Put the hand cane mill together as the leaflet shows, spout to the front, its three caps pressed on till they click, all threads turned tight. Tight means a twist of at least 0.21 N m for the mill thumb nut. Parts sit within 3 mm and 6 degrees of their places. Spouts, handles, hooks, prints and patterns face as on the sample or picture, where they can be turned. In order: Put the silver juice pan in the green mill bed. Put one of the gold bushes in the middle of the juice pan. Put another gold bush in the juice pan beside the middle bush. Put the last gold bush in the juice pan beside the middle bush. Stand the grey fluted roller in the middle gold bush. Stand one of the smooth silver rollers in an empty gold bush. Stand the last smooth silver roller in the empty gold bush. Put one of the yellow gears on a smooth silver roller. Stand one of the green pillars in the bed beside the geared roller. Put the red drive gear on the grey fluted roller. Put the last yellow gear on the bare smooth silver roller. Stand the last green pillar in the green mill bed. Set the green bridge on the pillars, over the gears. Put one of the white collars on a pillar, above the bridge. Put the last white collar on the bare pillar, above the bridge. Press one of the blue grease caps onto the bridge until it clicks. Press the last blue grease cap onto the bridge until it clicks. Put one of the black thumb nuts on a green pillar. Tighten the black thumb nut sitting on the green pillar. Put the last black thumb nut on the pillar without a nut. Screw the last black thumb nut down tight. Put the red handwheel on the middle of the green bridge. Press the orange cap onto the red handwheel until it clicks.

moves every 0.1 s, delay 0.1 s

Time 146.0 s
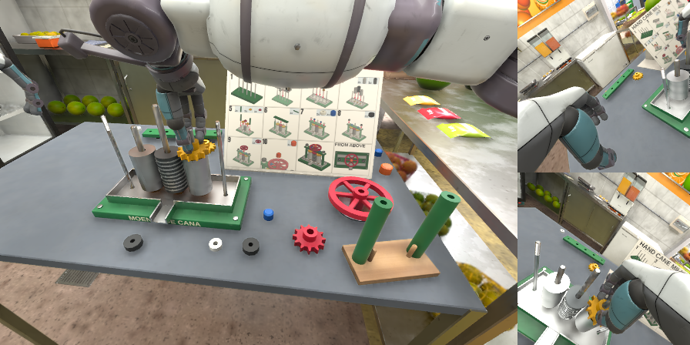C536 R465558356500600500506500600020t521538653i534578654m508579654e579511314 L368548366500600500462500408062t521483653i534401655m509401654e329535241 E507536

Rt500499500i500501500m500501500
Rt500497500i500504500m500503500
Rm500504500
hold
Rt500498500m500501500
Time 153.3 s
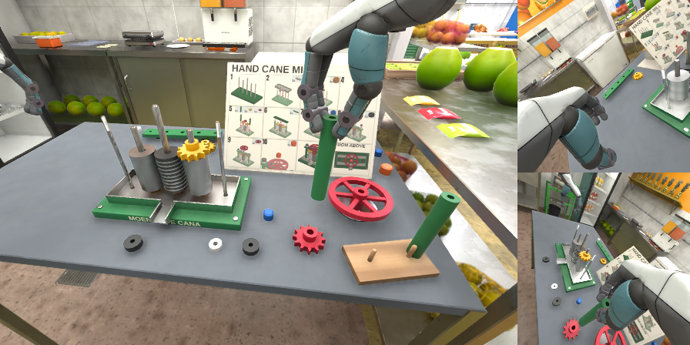C536 R523532329500600499447501585012t523542653i534572654m508577655e638517280 L368548366500600500462500408062t521483653i534401655m509401654e329535241 E507536

R460477524501518500500e455467533
R461477524501518500500e454465528
R461477524501518500500e451465525
R461478524501518499500t500526490i497490496
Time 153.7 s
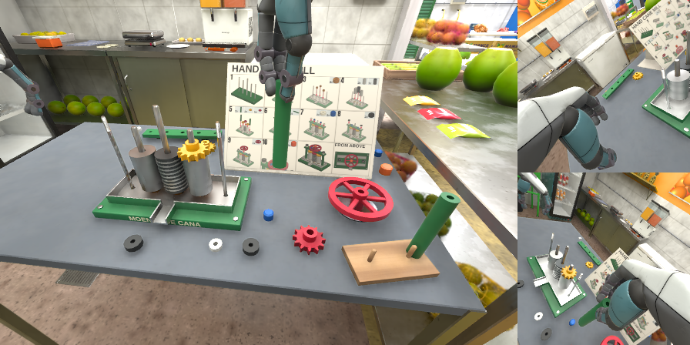C536 R506522339500600498472501596012t523542653i534572654m508577655e618502293 L368548366500600500462500408062t521483653i534401655m509401654e329535241 E507536

R460477524501518499500
R460477524501517500500
R463479522501516500500
R468483520501515500500e454476508
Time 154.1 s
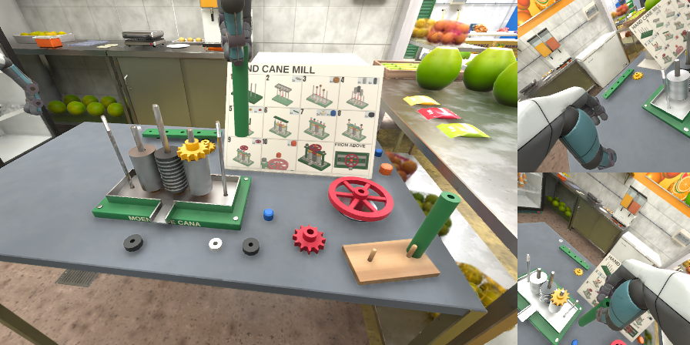C536 R489512350500600498498502600012t523542653i533573654m508577655e595490300 L368548366500600500462500408062t521483653i534401655m509401654e329535241 E507536

R478493514502510500500
R489502508501506500500
R497505503
R500502501501500500500
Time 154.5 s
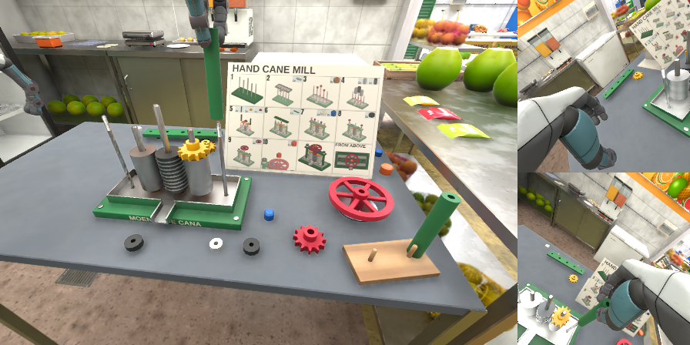C536 R480510355500600499512501599012t523542653i533573654m508577655e586486302 L368548366500600500462500408062t521483653i534401655m509401654e330535241 E507536

R500500500
hold
hold
hold
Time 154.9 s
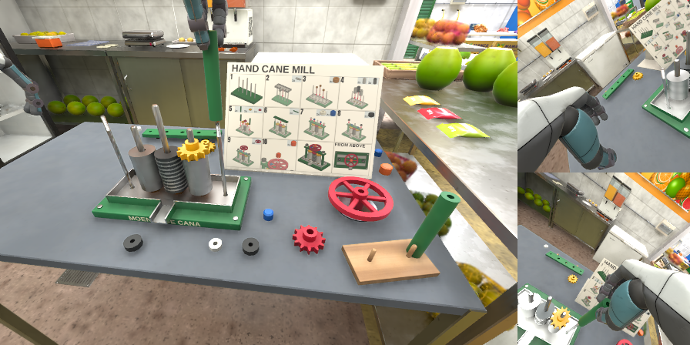C536 R480510355500600500511500599012t522542653i533573654m508577655e586486302 L368548366500600500462500408062t521483653i534401655m509401654e329535241 E507536

hold
R500500500t499526491i498490497m500484493
R499501499501500498500
R498503499502500498500
R498503499502500498500
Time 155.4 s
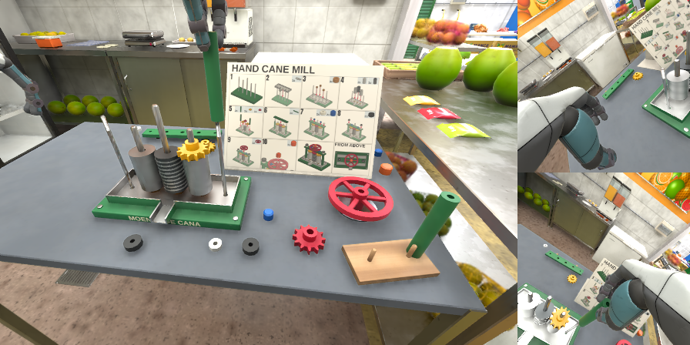C536 R480511355502600501511499599013t522542653i533573654m508578655e585486302 L368548366500600500462500408062t521483653i534401655m509401654e329535241 E508536

R499504500
R500504500
R500504500
R500503500
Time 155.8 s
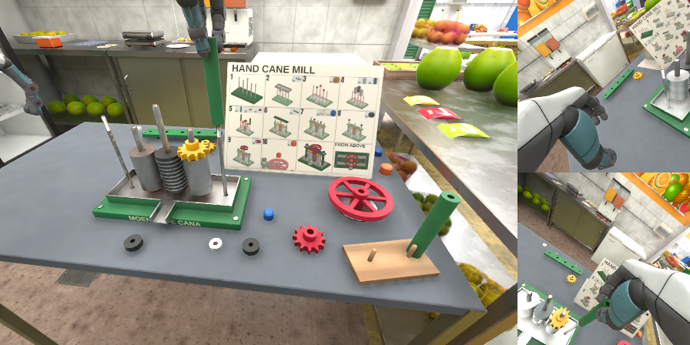C536 R480513355503600502511498599013t522542653i533573654m508578655e585487302 L368548366500600500462500408062t521483653i534401655m509401654e329535241 E507536

R500502500
hold
hold
hold
R500508499
